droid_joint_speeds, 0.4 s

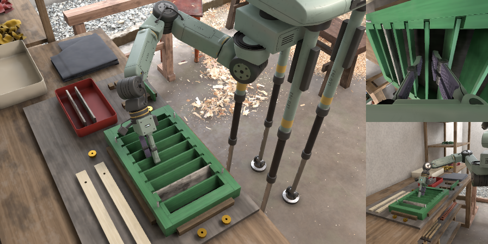R joints 67 106 -94 115 -52 57 39, 668 57 57, 2 53 -85, -3 -85 -53, 22. Torso joints 587. Base. Camera 1007 747 981, -39 -59 -71, -83 56 0

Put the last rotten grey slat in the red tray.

[0.08, 0.03, 0.11, -0.03, 0.09, 0.12, -0.05, 0.82, 0.000, 0.000, 0.000, 0.000]
